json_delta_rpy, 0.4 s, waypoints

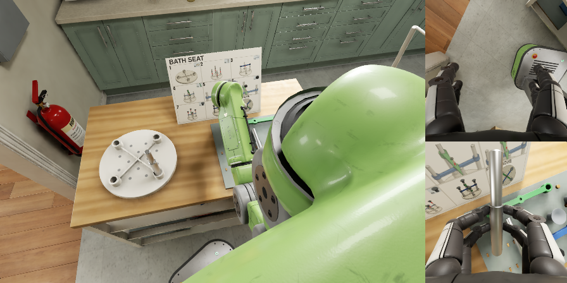R 458 -475 977, 25 -45 -86, -78 -62 9, 18, tips 19 -16 145, 18 18 146, -18 17 146, -18 -16 145. L 174 460 736, 0 0 -100, 14 -99 0, 126, tips 18 74 147, 18 -74 147, -18 -74 147, -18 74 147. Base. Head -40 57. Camera 85 -45 1633, 41 -35 -84, -64 -76 0

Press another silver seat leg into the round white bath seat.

{"right": {"position": {"x": 43.5, "y": -10.5, "z": 30.0}, "rotation": {"roll": -15.9, "pitch": -17.2, "yaw": -5.8}, "grip": 0.02, "thumb": {"thumb_x": -0.1, "thumb_y": 27.7, "thumb_z": -15.2}, "index": {"index_x": 0.0, "index_y": -40.1, "index_z": -25.1}, "middle": {"middle_x": 0.0, "middle_y": -40.0, "middle_z": -25.0}, "ring": {"ring_x": 0.0, "ring_y": 38.0, "ring_z": -23.3}}, "left": {"position": {"x": -0.2, "y": 0.4, "z": -0.3}, "rotation": {"roll": 0.2, "pitch": -0.2, "yaw": 0.0}}, "base": {"forward": 0.0, "left": 0.1, "turn_left": 0.0}}
